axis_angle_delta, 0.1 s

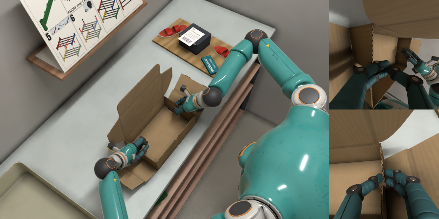R 516 -124 68, 62 -3 -79, -5 -100 -1, 2, tips 0 -10 146, 12 9 147, -12 10 147. L 520 111 83, -3 -83 -56, -2 -56 83, 0, tips 0 9 144, 12 4 143, -12 0 143. Base. Camera 121 565 1195, 32 -47 -82, -83 -56 0

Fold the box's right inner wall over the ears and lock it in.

right position: -1.4 -0.8 3.0; rotation: 0.70 0.69 0.18 2.8; gripper: 1.0; thumb: 0.0 -0.5 -0.1; index: 0.0 0.6 0.0; middle: 0.0 0.5 -0.1
left position: 0.1 0.1 -1.2; rotation: -0.66 0.67 -0.34 0.6; thumb: 0.0 -0.2 -0.1; index: 0.0 -0.9 0.3; middle: 0.0 -0.7 0.3
base: 0.0 0.0 0.0
